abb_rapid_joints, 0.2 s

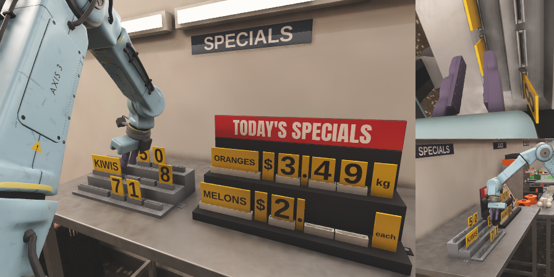R joints -30 29 -9 100 22 56 73, 525 279 145, 0 41 -91, 100 -1 -1, 22. Torso joints 496. Base. Camera 30 -233 357, 87 44 -22, 44 -90 -3
MoveAbsJ [-29.9,29.4,-9.1,99.7,22.1,56.0,73.4], vmax, fine, tool0;
g_MoveTo 22.0;
Set_torso [496.4];
Set_base [0.0,0.0,0.0];

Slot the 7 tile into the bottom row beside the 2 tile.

MoveAbsJ [-33.8,32.4,-8.6,97.4,23.8,53.1,77.5], vmax, fine, tool0;
Set_base [0.0,-0.2,0.0];
